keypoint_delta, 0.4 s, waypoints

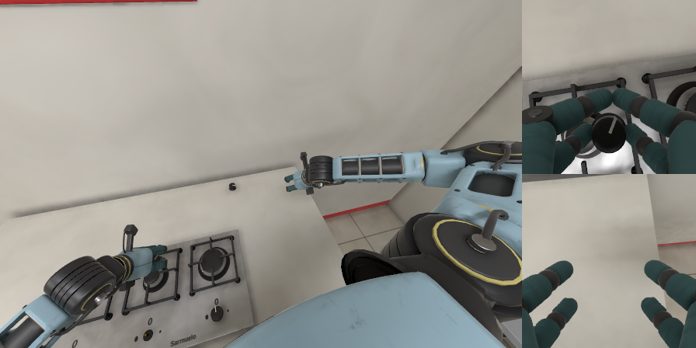R 147 535 435, -8 87 49, 99 0 16, 58, tips 19 -37 131, 19 37 131, -19 37 131, -19 -37 131. L -312 538 170, -4 87 49, 100 0 7, 0, tips 19 10 127, 19 -5 126, -19 -20 131, -19 20 131. Base. Camera 670, 0 74 67, 100 0 0

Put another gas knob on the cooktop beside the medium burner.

R501500500495500499503500501t500500500i500500500m500501500r500500500 L404506416470501498472500489t500499500i500500499m500517494r500483494 B500500500
